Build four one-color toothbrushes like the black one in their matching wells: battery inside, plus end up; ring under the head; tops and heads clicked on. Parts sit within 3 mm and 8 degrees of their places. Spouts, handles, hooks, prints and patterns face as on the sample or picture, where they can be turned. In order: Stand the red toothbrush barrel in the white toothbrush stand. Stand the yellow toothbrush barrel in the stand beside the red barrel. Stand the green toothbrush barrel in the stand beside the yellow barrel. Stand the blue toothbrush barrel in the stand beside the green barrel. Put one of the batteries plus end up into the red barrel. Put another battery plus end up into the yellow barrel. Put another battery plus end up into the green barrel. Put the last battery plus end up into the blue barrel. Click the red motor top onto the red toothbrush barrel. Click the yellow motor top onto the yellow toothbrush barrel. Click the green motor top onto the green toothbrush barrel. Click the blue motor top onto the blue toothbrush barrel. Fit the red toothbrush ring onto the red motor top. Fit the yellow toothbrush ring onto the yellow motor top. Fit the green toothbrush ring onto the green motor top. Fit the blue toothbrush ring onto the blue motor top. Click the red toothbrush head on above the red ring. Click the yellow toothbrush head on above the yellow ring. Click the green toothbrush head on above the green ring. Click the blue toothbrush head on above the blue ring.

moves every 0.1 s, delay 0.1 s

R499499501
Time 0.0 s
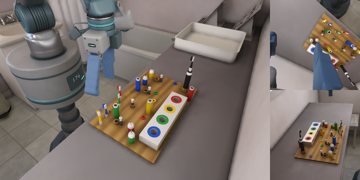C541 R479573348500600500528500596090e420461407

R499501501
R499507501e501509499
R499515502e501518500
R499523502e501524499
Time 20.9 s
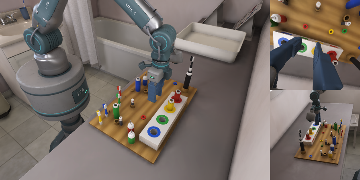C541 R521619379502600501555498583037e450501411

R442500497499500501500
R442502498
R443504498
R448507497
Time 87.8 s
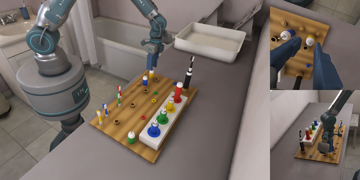C541 R528632457500600500556500583038e457504447

R499518500
R499515500
R499511499
R498507498501500500500
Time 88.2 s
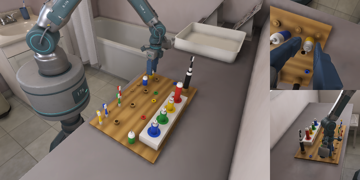C541 R528641457500600500556500583038e462508448

R497504497501500500462
R497503497
hold
hold
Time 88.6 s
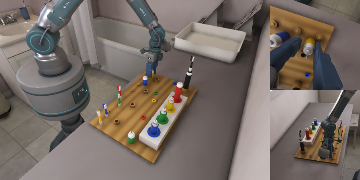C541 R527644456500600500556500583035e463509448

hold
hold
hold
R499493499
R500486497
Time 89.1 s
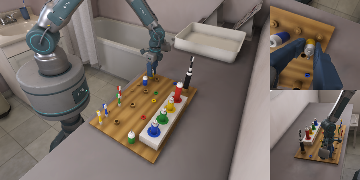C541 R527644456500600500556500583027e463509448

R501475489
R503467480
R505463469
R507465461
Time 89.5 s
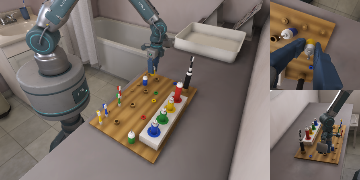C541 R529634451500600501556499583027e459505445

R508469455500500500500
R508472453
R508475452500500499500
R509477451
